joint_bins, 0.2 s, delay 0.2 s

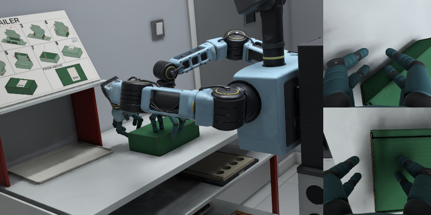R joints 112 8 -106 86 -72 78 -105, 464 33 928, 9 0 -100, 100 -1 9, 67, tips 18 -39 131, 19 43 130, -19 44 130, -19 -40 131. L joints 98 18 -105 54 -58 58 -91, 649 39 915, 20 -48 -86, -53 -79 31, 30, tips 19 23 131, 19 -23 131, -19 -23 131, -19 23 131. Torso joints 611. Base. Camera -554 1180 1412, 65 -72 -25, -76 -65 -11

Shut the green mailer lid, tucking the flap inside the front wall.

134 132 132 133 130 132 129 110 128 138 128 128 118 128 128 119 128 128 137 128 135 136 128 140 124 123 131 67 128 128 128 128 128 128 128 128 128 128 128 128 128 128 128 128
